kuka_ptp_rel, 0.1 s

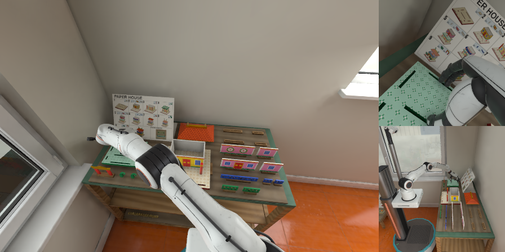R joints -54 70 46 -55 53 61, 619 629 810, 1 0 -100, 100 7 1, 88, tips 21 11 177, 34 121 178, 9 121 178, -14 57 93, -30 56 85. Torso joints 545. Base. Camera 23 168 1615, 71 8 -70, 11 -99 0

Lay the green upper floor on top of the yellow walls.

GRIP(86.1)
SET_thumb({thumb_x 0.7, thumb_y 2.3, thumb_z 0.0})
SET_index({index_x -0.1, index_y -1.6, index_z -0.1})
SET_middle({middle_x 0.0, middle_y -1.7, middle_z 0.0})
